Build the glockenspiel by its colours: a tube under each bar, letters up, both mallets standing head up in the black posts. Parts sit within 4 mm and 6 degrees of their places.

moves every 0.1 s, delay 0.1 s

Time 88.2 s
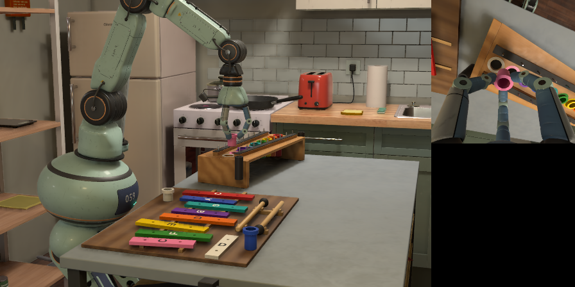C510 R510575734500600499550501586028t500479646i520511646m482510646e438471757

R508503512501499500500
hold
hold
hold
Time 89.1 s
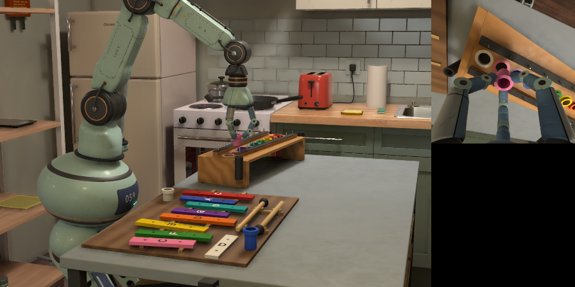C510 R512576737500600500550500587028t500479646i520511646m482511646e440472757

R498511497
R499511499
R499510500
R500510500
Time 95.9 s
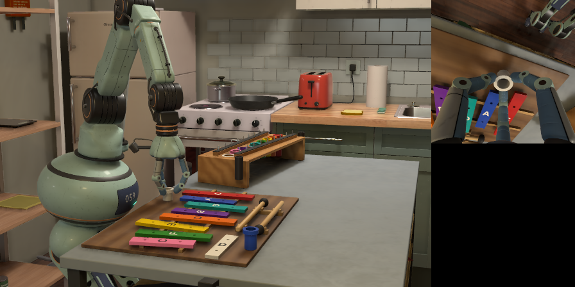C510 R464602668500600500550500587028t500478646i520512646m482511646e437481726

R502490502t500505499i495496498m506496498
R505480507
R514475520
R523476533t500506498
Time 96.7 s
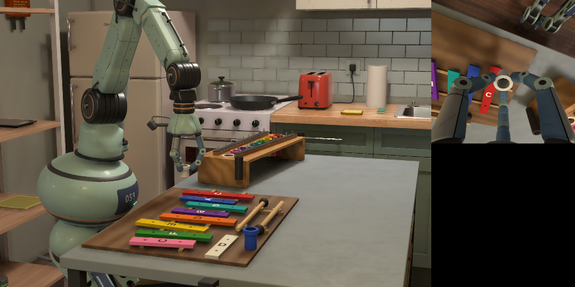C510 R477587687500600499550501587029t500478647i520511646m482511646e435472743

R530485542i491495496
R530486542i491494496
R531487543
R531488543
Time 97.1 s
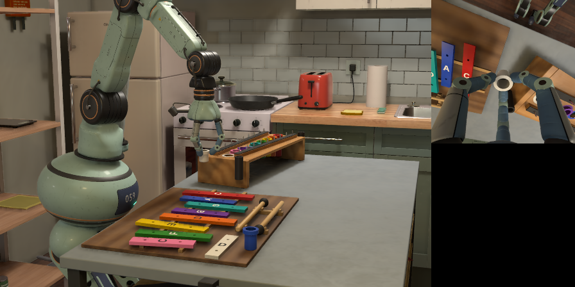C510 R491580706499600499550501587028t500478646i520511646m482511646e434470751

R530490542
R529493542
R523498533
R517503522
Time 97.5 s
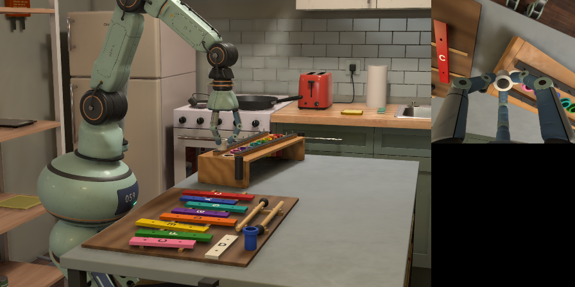C510 R503576723500600499550501587028t500478646i520511646m482511646e437471755

R508503510t500507497i494495497m507495497
R503501503t500506498i495496498m505496498
R500500500
hold
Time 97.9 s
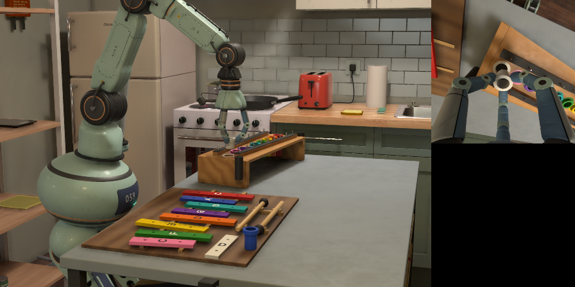C510 R507577727500600500550500587028t500478646i520511646m482511646e438471755

hold
hold
R498504498500500499500
R497509497
R498511497
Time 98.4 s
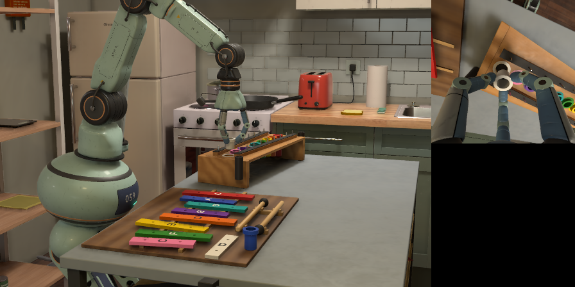C510 R506579727501600500550500587029t500478646i520511646m482511646e438471755

R499511499
R500510500
R500510500
R500509500
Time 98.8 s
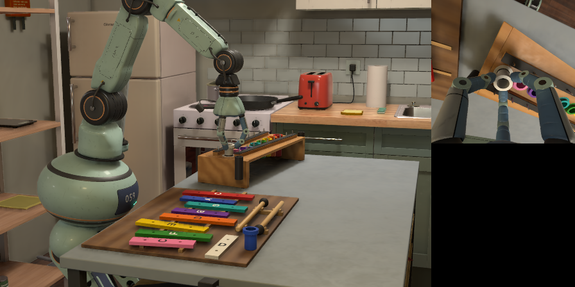C510 R506583726501600500550500587029t500478646i520511646m482511646e440472754

R500506500
hold
Ri495496498m505495498
hold
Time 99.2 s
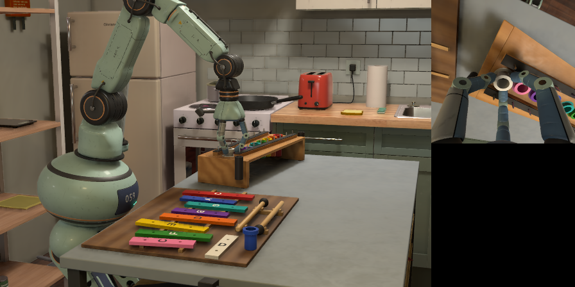C510 R506585726501600500550500587029t500478646i520511646m481511646e441473754

hold
Rt500503499i498498499m503497499
Rt500501500i499500500m501500500
Rt500498500i502501500m498501500
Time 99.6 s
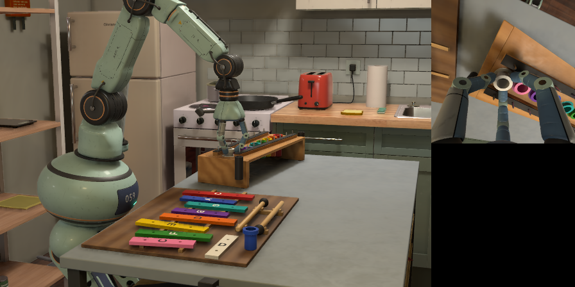C510 R506585726501600500550500587030t500477647i521511646m481511647e441473754

Rt500497500i503501500m498502500
Ri502501500
hold
Ri499500500
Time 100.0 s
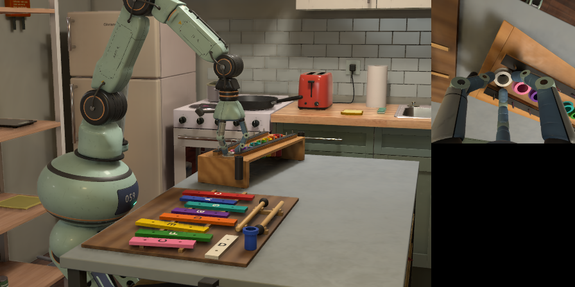C510 R506585726501600500550500587034t500474647i523512646m480512647e441473754

Rm499500500
R500495500t500495500i503502500m493503500
R500486500i504503501m492504500
R504481492
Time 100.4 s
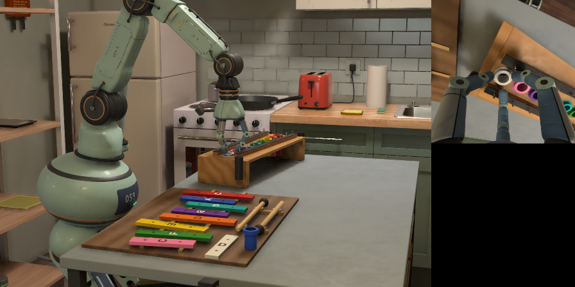C510 R506583726501600500550500587041t500471647i524514646m475514647e439472754

R511481478500500499500i503502500m498501500
R519487465500500498500
R523495458499500497500
R524502456
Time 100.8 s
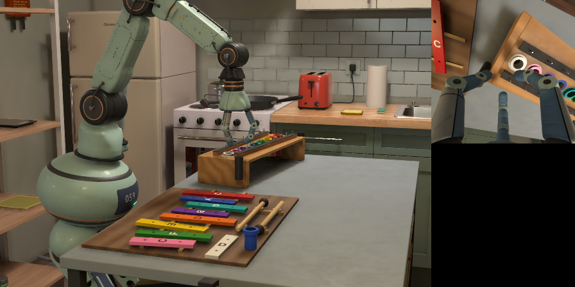C510 R513577713503600500550499587046t500469647i527515646m473515647e443475750

R523506456499500497500
R523509456499500497500
R523510456498500497500
R523510457498501497500
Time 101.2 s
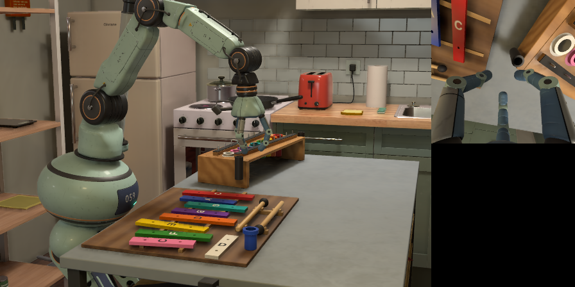C510 R523580694507600499549498587046t500469647i527516646m473515646e453483739

R523511457499501497500
R524512457499500497500
R524513458498500497500
R523513457498500497500
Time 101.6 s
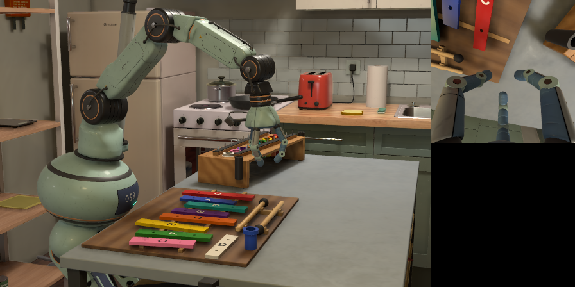C510 R533585675510599497550497587046t500469647i527516646m473515646e462497727

R522513459499500497500
R520512463499501497500
R515509473
R508505484
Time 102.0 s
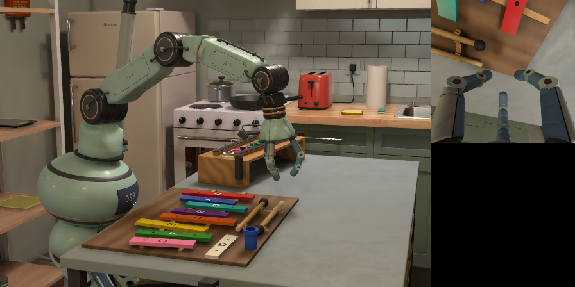C510 R541590659513599497550496586046t500469647i527516646m473515646e468513717

R503502494499500499500
R501500499
hold
hold
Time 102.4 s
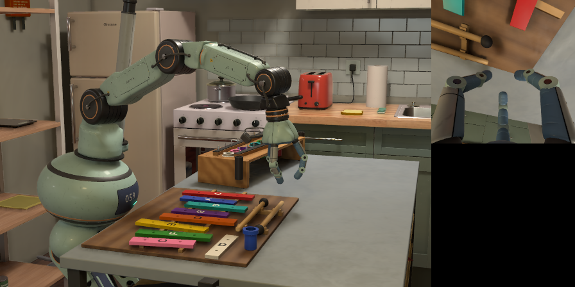C510 R542590658514599496550497586046t500469647i527516646m473515646e469515716

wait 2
B500498500
B500495500
B500491500
B500488500
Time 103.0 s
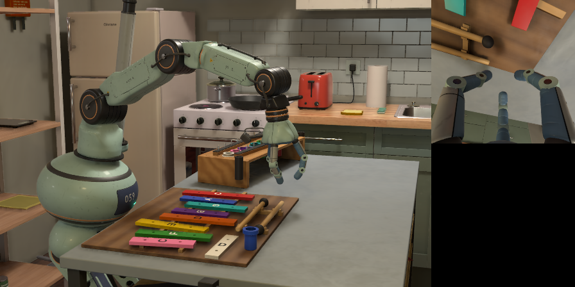C510 R542590656514599496550497586046t500469647i527516646m473515646e468515714

B500485500
B500481501
B500477501
B500475500
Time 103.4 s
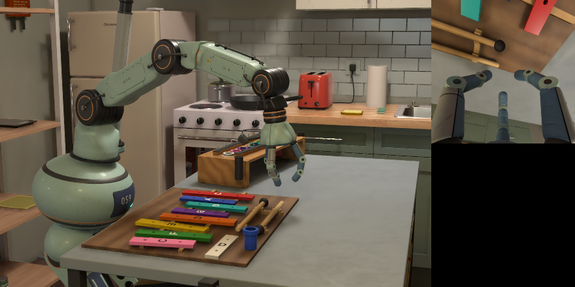C510 R539590647514599496550497586046t500469647i527516646m473515646e466515707

B500472500
B501470500
B501468501
B500466501
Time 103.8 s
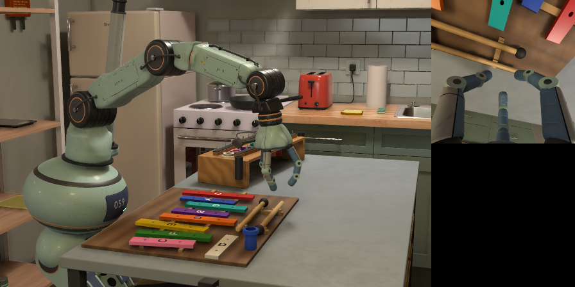C510 R535590636514599496550497587046t500469647i527516646m473515646e462515694

B500464500
B500463500
B500462501
B500461501
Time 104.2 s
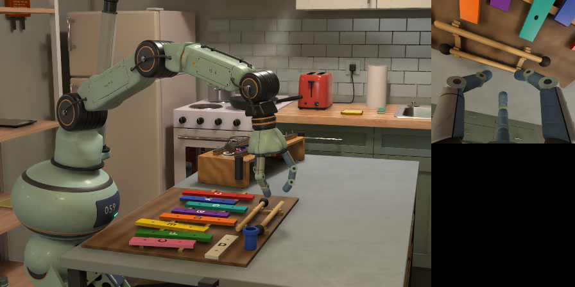C510 R530590621514599496550497587046t500469647i527516646m473515646e457515679

B500461500
B500461500
B501462501
B501462501
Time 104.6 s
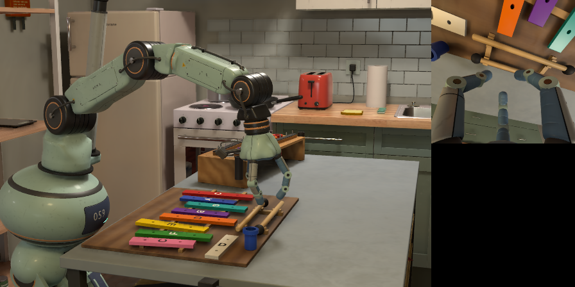C510 R525590605514599496550497587046t500469647i527516646m473515646e451515663

B500463500
B500464500
B500467501
B500469501
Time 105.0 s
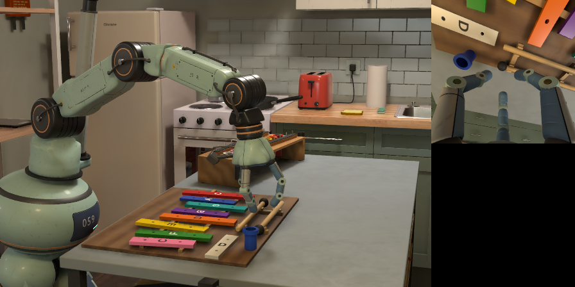C510 R520590591514599496550497587046t500469647i527516646m473515646e447515649

B500470500
B500473500
B500476500
B500479500
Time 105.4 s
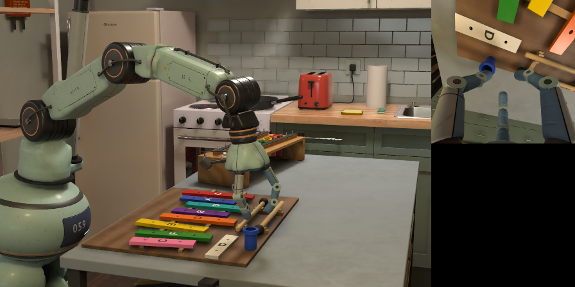C510 R516590579514599496550497587046t500469647i527516646m473515646e443515637

B500482500
B500486501
B500489501
B500492500
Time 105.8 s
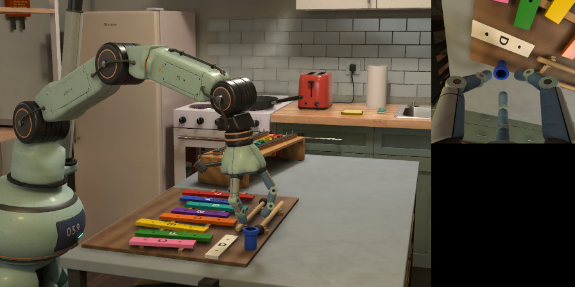C510 R515590574514599496549497587046t500469647i527516646m473515646e441515631

hold
hold
hold
hold
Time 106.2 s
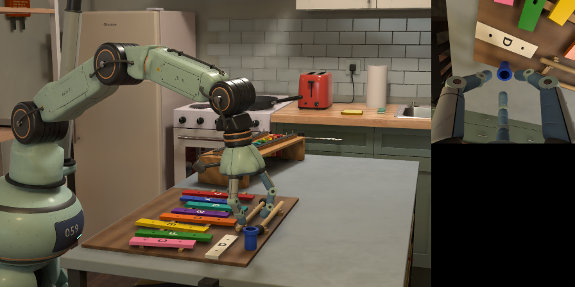C510 R514590573514599496549497587046t500469647i527516646m473515646e441515630

hold
hold
hold
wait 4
R502506501
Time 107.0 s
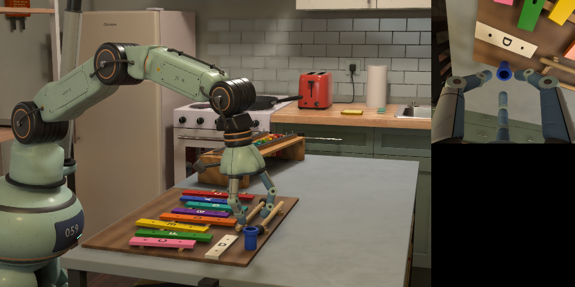C510 R514590573514599496549497587046t500469647i527516646m473515646e440515630

R503512501
R503515501
R501514500
R500512500
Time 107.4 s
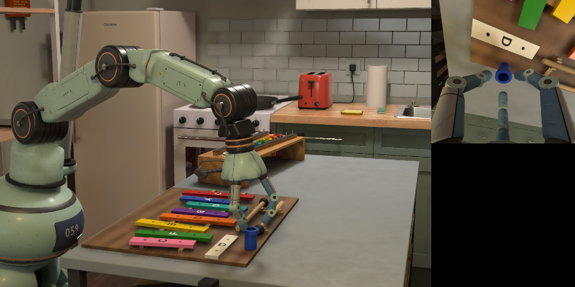C510 R515595573513599496549497587046t500469647i527516646m473515646e442517630

R500511500
hold
R500502500
hold
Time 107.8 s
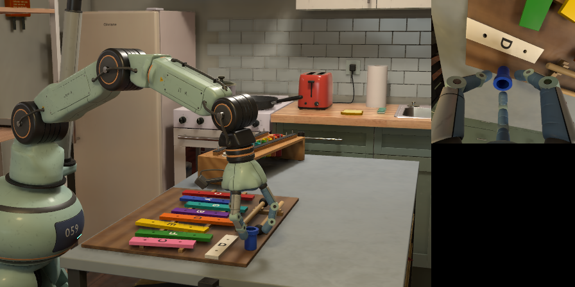C510 R515599573514599496549497587046t500469647i527516646m473515646e442518630

Rt500505500i491495500m509495500
hold
Rt500505500i495497500m504498500
Rt500505500i496498500m504498500
Rt500505500i500500501m502499500
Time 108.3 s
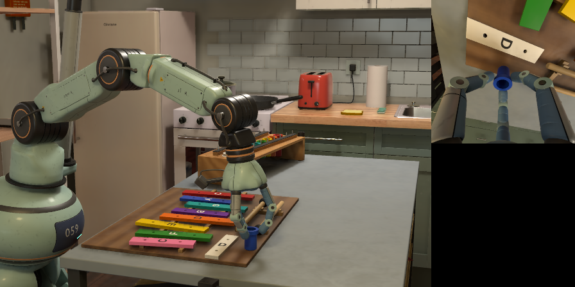C510 R515599573514599496549497587033t500474647i520512646m480512647e442518630

Rt500502499i496498499m505497499
Rt500504497i492495496m508495496
Rt500507496i488493494m512493494
hold
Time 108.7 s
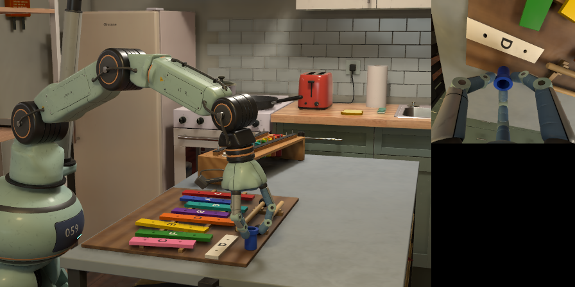C510 R515599573514599496549497587029t500476646i519511646m481510646e442518630

Rm510495495
hold
hold
R500489503500499501500
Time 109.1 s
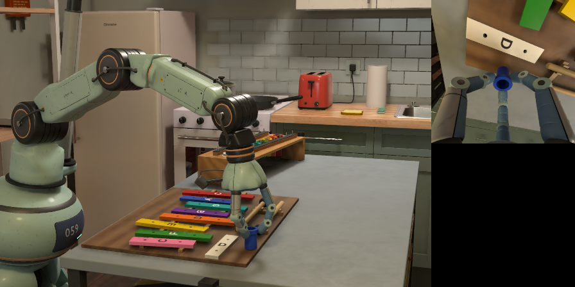C510 R515599573514599496549497587028t500476646i519511646m482510646e442518630

R500479510500497501500
R501475527499494500500
R501476542500492500500
R501480551500491500500
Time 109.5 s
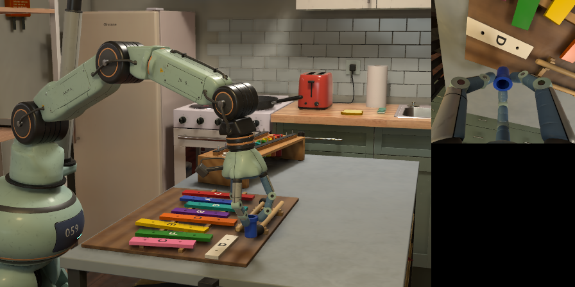C510 R516590581513599496544498590028t500476646i519511646m482510646e440508637

R502483553500490500500
R502485554500490500500
R502486555501490500500
R502487555501490501500
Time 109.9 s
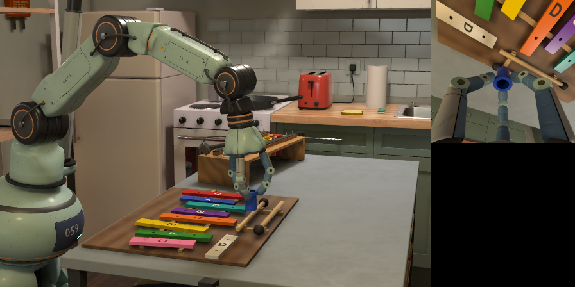C510 R517582607514599498528498596028t500476646i519511646m482510646e436494650

R502489554501490501500
R502489555501490500500
R502489555500490500500
R501490554500490500500
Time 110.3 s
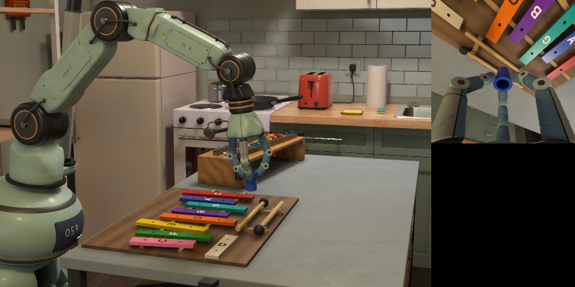C510 R517578628514599500516498599028t500476646i519511646m482510646e433487660

R502491554501490500500
R502491555501490501500
R502492554501490501500
R502493554501490500500
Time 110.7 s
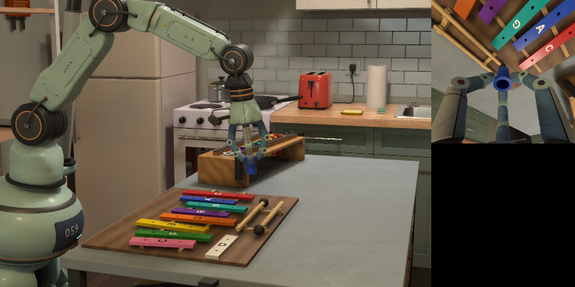C510 R518574652513599502501498600028t500476646i519511646m482510646e431483669

R502492555500490500500t500507498i489494495m510496496
R501493554500490500500
R501494555501490500500
R502494555501491500500
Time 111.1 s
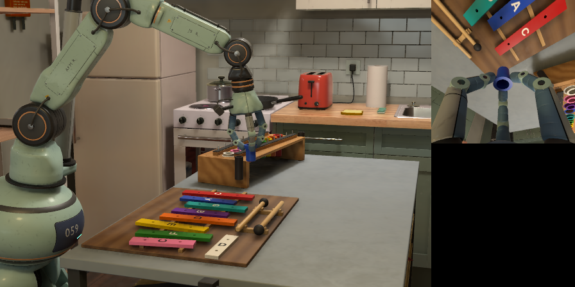C510 R519571676513599504485498599028t500476646i519510646m482510646e430481677

R502494555501491500500
R502495556501490500500
R502495556500490500500
R501497556500490500500
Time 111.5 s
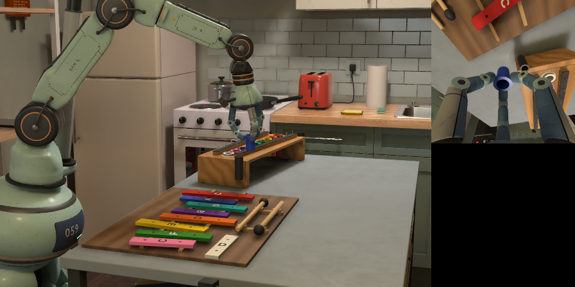C510 R520569700512599506471498596028t500476646i519510646m482510646e431482686

R501497555501490500500
R502498556501490500500
R502499555501490500500
R501501555501490500500
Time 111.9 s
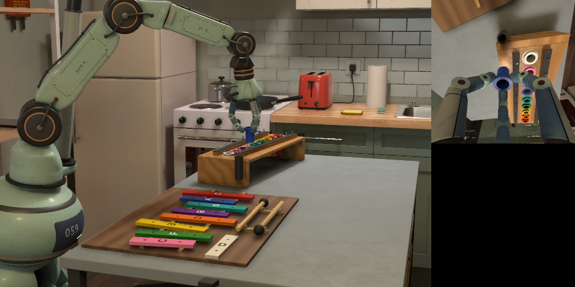C510 R521568724511599508457498590028t500476646i519510646m482510646e435487695

R502503555501490500500
R502506554500490500500
R502510551500491500500
R501515538501493500500
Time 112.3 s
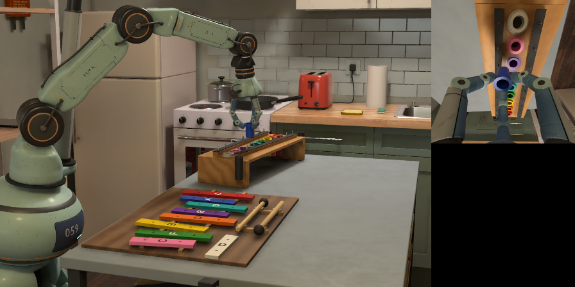C510 R522569748509599509444498583028t500476646i519510646m482510646e440495707

R500517523501494499500
R500510509
R500503502
hold
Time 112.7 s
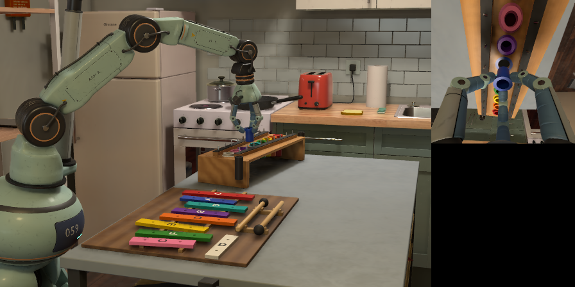C510 R523575757509599510439498579028t500476646i519510646m482510646e442498710

hold
hold
R499504498499500502500m509495496
R499508497497500504500
